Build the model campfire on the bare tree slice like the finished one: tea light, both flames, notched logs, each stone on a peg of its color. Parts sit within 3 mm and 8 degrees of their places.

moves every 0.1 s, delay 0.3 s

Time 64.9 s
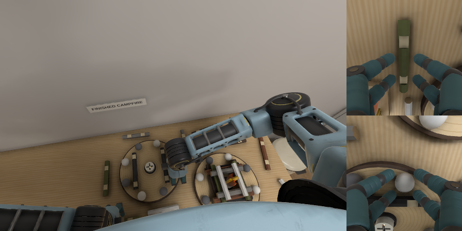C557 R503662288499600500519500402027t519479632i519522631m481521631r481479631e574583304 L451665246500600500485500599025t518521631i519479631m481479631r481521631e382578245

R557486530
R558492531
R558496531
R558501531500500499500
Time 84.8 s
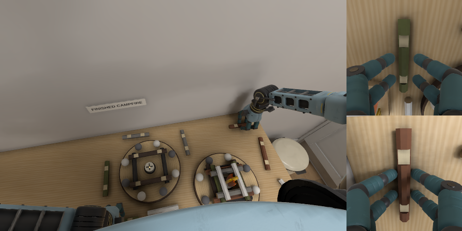C557 R588672347500600500516500401016t518484631i519516631m481517631r481483631e605568290 L451665246500600500485500599025t518521631i519479631m481479631r481521631e382578245

R499498498t500506498i500491496m500492497r500508497
R496488497500499499500t500511496i500484493m500486494r500514494
R490477494500496499500t500513495i500481492m500481492r500518492
R474471486500489500500i500481492m500482492
R458472477500481500500
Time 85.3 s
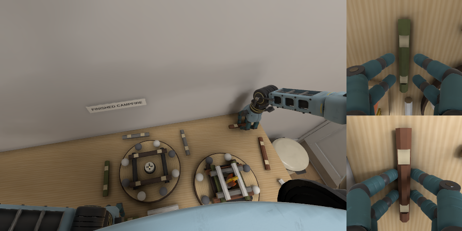C557 R588672347500600500516500401014t518485631i519515631m481515631r481485631e606568290 L451665246500600500485500599025t518521631i519479631m481479631r481521631e382578245

R445478471500475500500
R440485468500473500500
R437491468499472501500e493499509
R437494467499472501500e488501514
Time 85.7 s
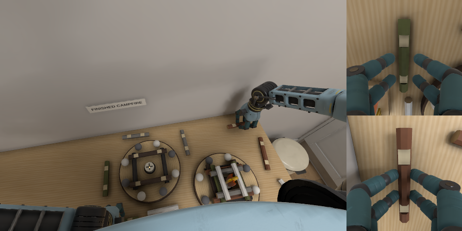C557 R579663342501600501530500405012t518486631i519514631m481514631r481485631e609563287 L451665246500600500485500599025t518521631i519479631m481479631r481521631e381578245

R438495467499471501500
R438495466500471500500
R438496466500471500500
R437496467500472500500
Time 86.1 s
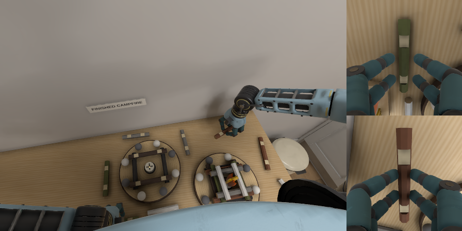C557 R557659332500600501560500420012t518486631i519514631m481514631r481485631e606563291 L451665246500600500485500599025t518521631i519479631m481479631r481521631e382578245

R437496467499472501500e464509526
R438496467499472501500
R438495467499472501500
R439495467500472501500
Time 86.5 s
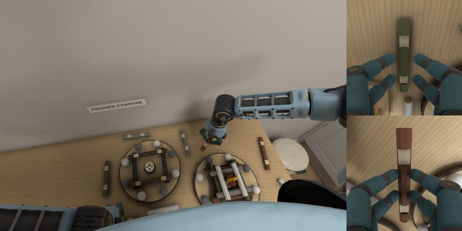C557 R536658320501600501584500445012t518486631i519514631m481514631r481485631e597567299 L451665246500600500485500599025t518521631i519479631m481479631r481521631e382578245

R438495467500472501500
R439496467500472501500
R440497468500473500500
R444498469500474500500e442506509
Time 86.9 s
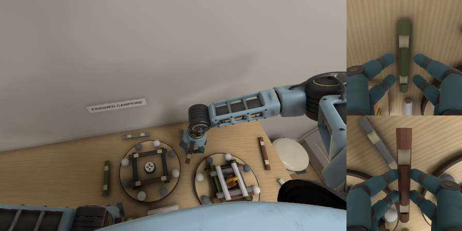C557 R514657309500600500597500476012t518486631i519514631m481514631r481485631e581570307 L451665246500600500485500599025t518521631i519479631m481479631r481521631e382578245

R456503475500480501500
R470507483500486501500
R485506491500493501500
R494503496
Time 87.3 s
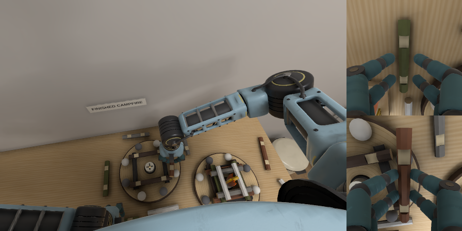C557 R494656298501600500600499509012t518486631i519514631m481514631r481485631e561573310 L451665246500600500485500599025t518521631i519479631m481479631r481521631e382578245

R499500499500499501500
hold
hold
R501504500
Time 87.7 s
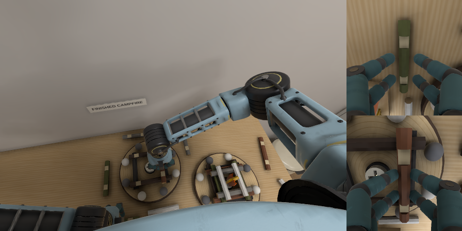C557 R488658295500600500598500518012t518486631i519514631m481514631r481485631e557574310 L451665246500600500485500599025t518521631i519479631m481479631r481521631e382578245

R502509500499499500500
R502511500
R502509500
R501505499
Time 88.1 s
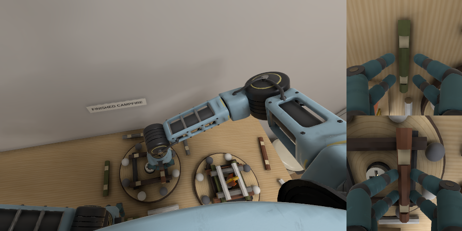C557 R488658295500600500598500518012t518486631i519514631m481514631r481485631e557575310 L451665246500600500485500599025t518521631i519479631m481479631r481521631e382578245

R501502499
hold
hold
Rt500506498i500491497m500491497r500509497
